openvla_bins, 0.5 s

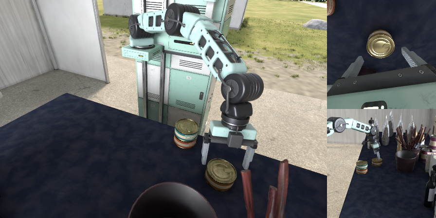R 180 155 503, -6 93 36, 99 9 -7, 110. Camera 491, 4 -82 -57

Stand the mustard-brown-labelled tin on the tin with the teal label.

129 133 131 126 124 126 254
